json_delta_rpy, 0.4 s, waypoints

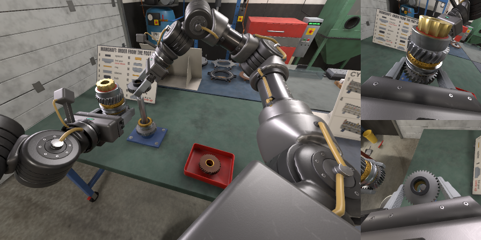R 576 -243 264, 35 61 -71, 87 -50 0, 82. L 491 -130 259, 62 -74 -26, -76 -64 0, 72. Head -40 41. Camera 118 -55 520, 57 -48 -66, -64 -77 0

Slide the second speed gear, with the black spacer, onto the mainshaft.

{"right": {"position": {"x": 5.4, "y": 5.1, "z": -3.6}, "rotation": {"roll": 0.2, "pitch": -0.4, "yaw": -0.1}, "grip": 0.66}, "left": {"position": {"x": -2.7, "y": 0.4, "z": 4.2}, "rotation": {"roll": -0.3, "pitch": -0.3, "yaw": 0.0}, "grip": 0.57}}
